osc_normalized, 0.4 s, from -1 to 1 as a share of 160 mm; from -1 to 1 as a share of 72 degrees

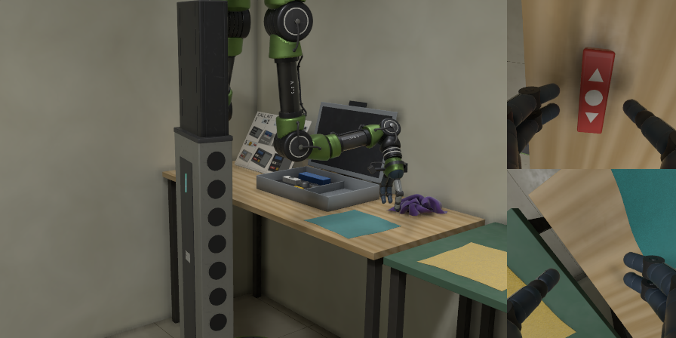R 429 -312 133, 1 1 -100, 26 97 1, 66, tips 0 -42 145, 12 41 147, -12 41 147. L 179 736 61, 0 0 -100, 97 26 0, 66, tips 0 42 146, 12 -41 146, -12 -41 146. Base. Camera -834 -1946 712, 41 88 -23, 91 -42 0

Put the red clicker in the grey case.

[0.000, 0.000, 0.000, 0.000, 0.000, 0.000, -0.05, 0.000, 0.000, 0.000, 0.000, 0.000, 0.000, 0.000, 0.000, 0.000, 0.032, -0.004, -0.139, -0.001, 0.001, -0.007, 0.40, 0.000, -0.098, 0.000, 0.000, 0.098, 0.000, 0.000, 0.100, 0.000, 0.000, 0.000, 0.000]
